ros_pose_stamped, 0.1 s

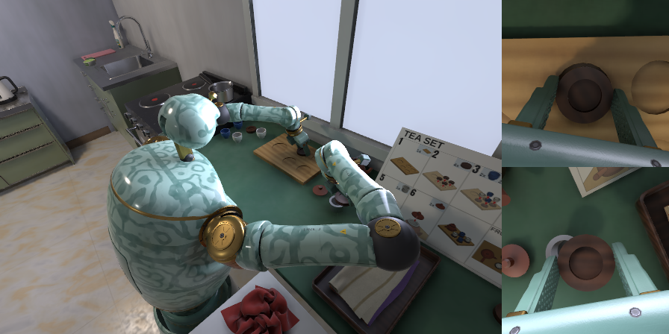R 546 -246 883, 35 -6 -94, -19 -98 -1, 58. L 704 92 814, 33 -8 -94, -21 -98 1, 57. Base. Camera 13 -567 1519, 40 66 -64, 80 -59 -12
right_pose: {position: {x: 0.5461, y: -0.2458, z: 0.8832}, orientation: {x: 0.979, y: -0.092, z: 0.179, w: 0.014}}
right_gripper: {position: 0.0575}
left_pose: {position: {x: 0.7042, y: 0.0921, z: 0.8141}, orientation: {x: 0.980, y: -0.103, z: 0.171, w: 0.025}}
left_gripper: {position: 0.0573}
base: {forward: 0.0000, left: 0.0000, turn_left: 0.000}

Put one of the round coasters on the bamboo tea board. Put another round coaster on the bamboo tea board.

right_pose: {position: {x: 0.5460, y: -0.2458, z: 0.8833}, orientation: {x: 0.979, y: -0.092, z: 0.179, w: 0.014}}
right_gripper: {position: 0.0476}
left_pose: {position: {x: 0.7048, y: 0.0921, z: 0.8143}, orientation: {x: 0.980, y: -0.103, z: 0.170, w: 0.025}}
left_gripper: {position: 0.0693}
base: {forward: 0.0000, left: 0.0000, turn_left: 0.001}
